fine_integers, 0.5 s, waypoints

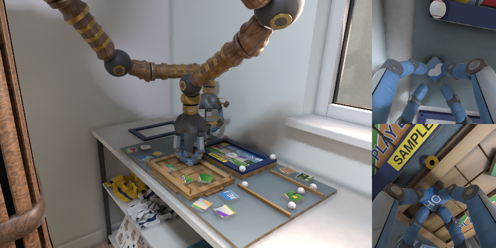R 510 47 50, 0 0 -100, -100 0 0, 34, tips 0 -27 178, 27 0 178, 0 26 178, -27 0 178. L 760 247 62, 0 0 -100, -58 -81 0, 43, tips 0 32 179, 32 0 179, 0 -31 179, -32 0 179. Base. Camera -50 -713 488, 55 78 -31, 82 -58 0
50999,4737,4976,-22262,22158,-26,3359,0,-2704,17842,2658,-42,17844,-45,2615,17804,-2661,-25,17805,75968,24660,6162,-29874,9628,74,4343,0,3156,17901,3152,-5,17873,-10,-3146,17864,-3161,-13,17870,0,0,0

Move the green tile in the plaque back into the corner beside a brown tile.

50944,4650,5510,-22245,22125,-59,3910,0,-3010,17874,3021,47,17867,-43,3047,17920,-3043,-17,17902,75973,24697,6142,-29876,9628,77,4285,0,3103,17900,3137,-5,17870,-1,-3179,17852,-3043,-50,17853,-39,-28,0
